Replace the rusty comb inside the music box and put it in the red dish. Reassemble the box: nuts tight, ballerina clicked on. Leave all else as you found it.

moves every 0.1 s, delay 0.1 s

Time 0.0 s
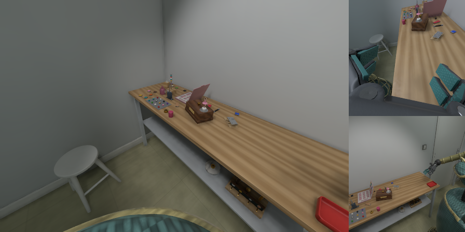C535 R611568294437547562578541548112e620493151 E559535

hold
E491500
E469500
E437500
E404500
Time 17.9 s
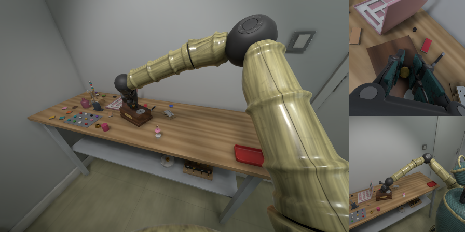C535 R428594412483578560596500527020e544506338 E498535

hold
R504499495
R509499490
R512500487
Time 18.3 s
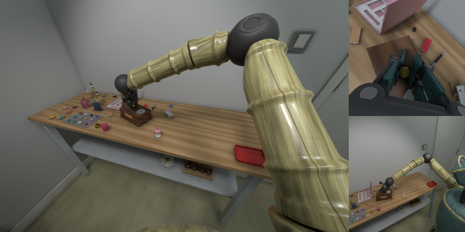C535 R429594411482577561596501528020e545506337 E498535

R513501486
R512501487
R511501487
R510501489
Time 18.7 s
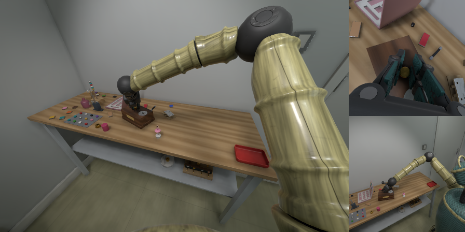C535 R434594406482577561596501528020e550503336 E498535

R509501491
hold
hold
R500501499
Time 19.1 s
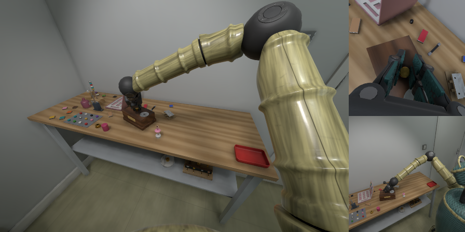C535 R436594404482577561596501528020e552502335 E498535

R499501501
hold
hold
hold
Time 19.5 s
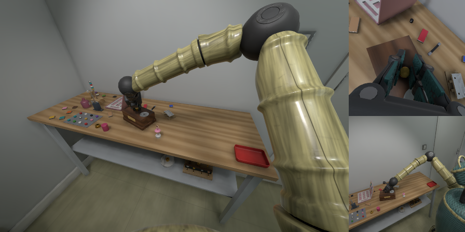C535 R436594404483578560596500528020e552502335 E498535

R500492500
R500484500
R500474499
R500468499
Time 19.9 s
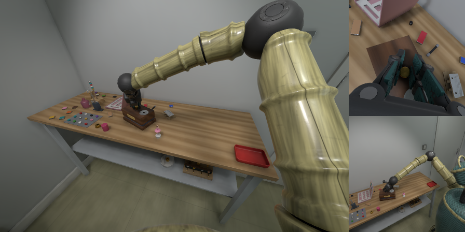C535 R436589404483578560596500528020e553501334 E498535

R499462500
R503460500
R519471501
R536483502
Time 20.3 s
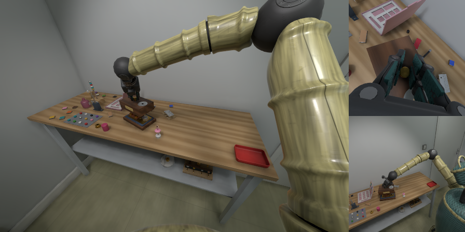C535 R437574404483578560596500528020e556497330 E498535

R547493503
R547499503
R534506502
R520512501
